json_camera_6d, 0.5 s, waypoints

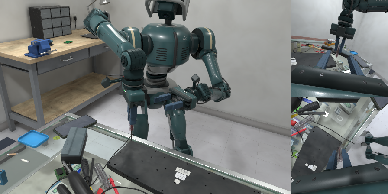R -47 75 774, -6 90 44, -31 -44 84, 16. L 61 23 826, -83 20 -52, -55 -40 73, 55. Camera 530, 6 -90 -44
{"right": {"position": [-0.047, 0.075, 0.774], "rotation": [-0.948, 0.092, -0.305, -0.313, -0.436, 0.843], "gripper": 0.016}, "left": {"position": [0.061, 0.023, 0.826], "rotation": [0.059, -0.895, -0.443, -0.553, -0.398, 0.732], "gripper": 0.055}}

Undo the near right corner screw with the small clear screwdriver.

{"right": {"position": [-0.047, 0.076, 0.774], "rotation": [-0.964, -0.163, 0.209, 0.259, -0.418, 0.871], "gripper": 0.000}, "left": {"position": [0.061, 0.024, 0.827], "rotation": [0.059, -0.895, -0.443, -0.554, -0.399, 0.731], "gripper": 0.055}}
